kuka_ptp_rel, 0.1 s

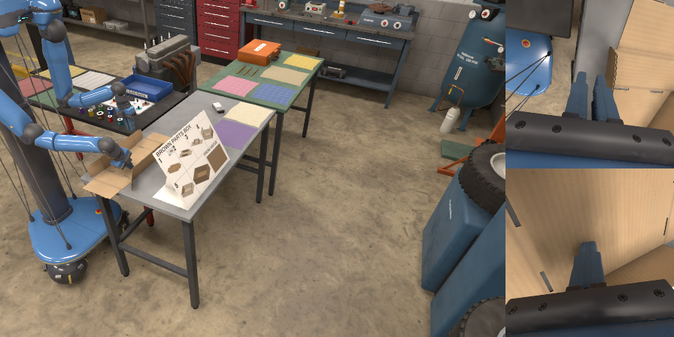R joints -23 22 68 27 -80 18, 528 83 16, 0 48 -88, -5 88 48, 0. L joints 18 -13 126 2 -106 -106, 359 299 80, 14 1 -99, 99 3 14, 12. Torso joints 755. Base. Camera 1580 -881 1093, -29 72 -62, 91 42 6

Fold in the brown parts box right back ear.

R: GRIP(0.1)
L: PTP_REL {A1 0.02, A2 0.53, A3 -2.16, A4 -0.32, A5 0.58, A6 -0.15}
L: GRIP(46.5)
